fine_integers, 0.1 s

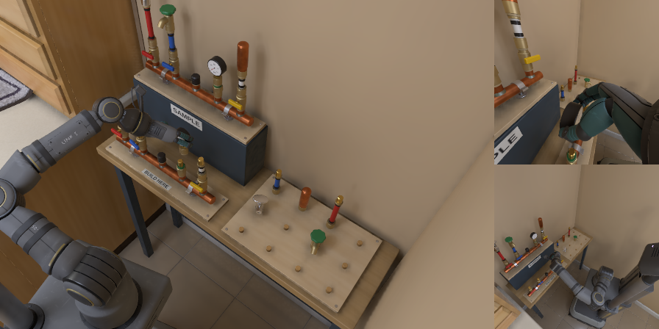R 493 21 242, 63 -16 -76, -24 -97 0, 45, tips 12 9 104, 18 66 105, 3 67 105. Base. Camera -172 -410 1105, 58 21 -78, 38 -92 4
49312,2101,24169,28417,-3501,10548,4506,1224,881,10448,1755,6598,10528,298,6696,10500,0,0,0

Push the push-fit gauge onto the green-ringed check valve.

48898,3670,20842,28414,-3577,10443,3018,1430,3051,10142,1761,5216,10235,337,5893,10317,1,-4,3
